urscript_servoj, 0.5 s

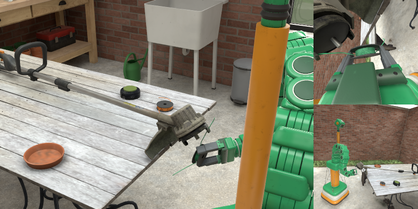R joints 41 20 -14 29 -100 -31 65, 499 42 787, 10 98 -17, 38 -19 -90, 78. Camera -594 475 1574, 87 -22 -44, -24 -97 0
servoj([0.7082, 0.3514, -0.2421, 0.5065, -1.7470, -0.5435, 1.1295])
rq_move(43)

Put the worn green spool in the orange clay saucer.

servoj([0.7053, 0.3615, -0.2413, 0.5029, -1.7395, -0.5381, 1.1208])
rq_move(69)
